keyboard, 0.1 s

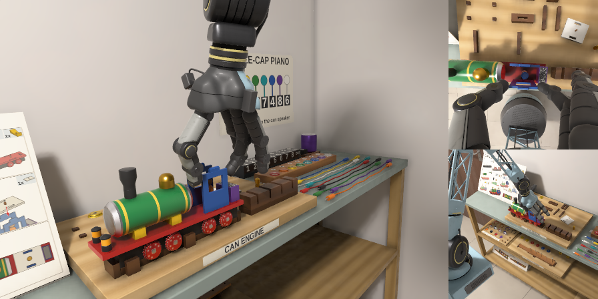R -24 132 516, -17 97 18, 74 1 67, 58, tips 0 -42 175, 30 102 174, 0 40 178, -30 97 175. Camera 280, -1 19 98, 100 6 0

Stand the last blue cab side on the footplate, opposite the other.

> z10 index 0 6 -5 ring 0 4 -3
